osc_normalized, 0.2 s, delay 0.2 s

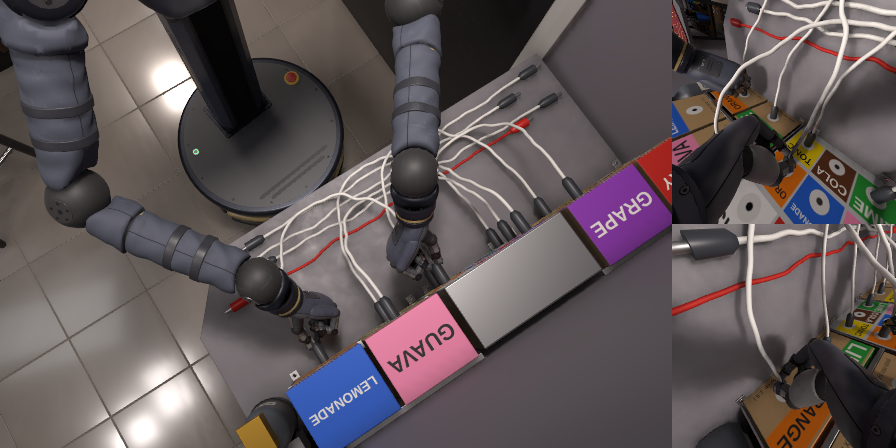R 620 -263 50, 64 -44 -63, 10 86 -50, 0, tips 17 38 124, 17 56 126, 6 44 69, -10 40 61, -21 39 55. L 652 -17 131, 73 26 -63, 13 85 50, 0, tips 18 -36 124, 17 -56 125, 7 -44 70, -10 -40 62, -21 -40 56. Camera 638 -229 1117, -15 13 -98, 64 77 0

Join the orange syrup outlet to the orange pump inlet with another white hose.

[-0.003, 0.003, 0.000, 0.000, 0.000, 0.001, 1.00, 0.000, 0.000, 0.000, 0.000, 0.000, 0.000, 0.000, 0.000, -0.006, 0.000, 0.005, -0.011, -0.001, 0.004, -0.007, -0.004, 0.007, -0.001, -0.002, 0.002, -0.004, 0.99, 0.000, 0.000, 0.000, -0.001, 0.005, -0.007, 0.000, 0.000, -0.006, 0.000, -0.003, -0.008, -0.003, 0.001, -0.010]
